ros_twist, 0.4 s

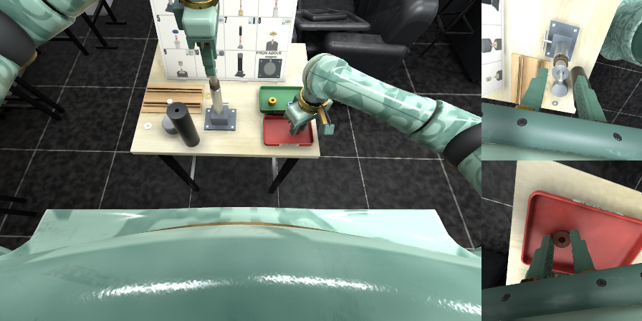R 439 -174 803, -1 0 -100, -48 88 0, 24. L 484 65 1009, 0 0 -100, -100 2 0, 37. Base. Head 0 69. Camera 133 0 1321, 36 0 -93, 0 -100 0

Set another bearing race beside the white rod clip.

right_twist: {linear: {x: 0.001, y: 0.002, z: -0.004}, angular: {x: 0.00, y: 0.00, z: 0.00}}
right_gripper: {position: 0.019}
left_twist: {linear: {x: 0.001, y: 0.002, z: -0.045}, angular: {x: 0.00, y: 0.01, z: 0.00}}
left_gripper: {position: 0.037}
cmd_vel: {linear: {x: 0.000, y: 0.000}, angular: {z: 0.000}}
head: {pan: 0.00, tilt: 0.00}
